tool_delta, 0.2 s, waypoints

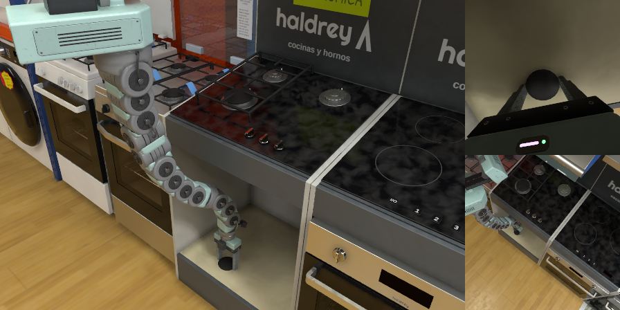R -13 1314 1293, 0 100 0, 74 0 -67, 79. Base. Camera 1484, 0 52 86, 100 -1 0

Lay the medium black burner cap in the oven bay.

R499499499500500500517
